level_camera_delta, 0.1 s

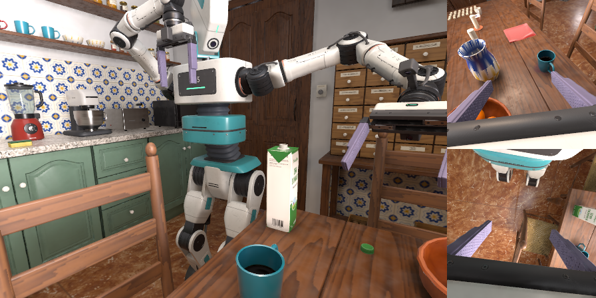R -152 -85 791, 0 100 0, 81 0 -58, 128. L 287 114 383, -62 58 -52, -64 1 77, 128. Camera 338, 0 19 98, 100 2 0

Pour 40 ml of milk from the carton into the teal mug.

R500500500500500500500 L491509530503538497500
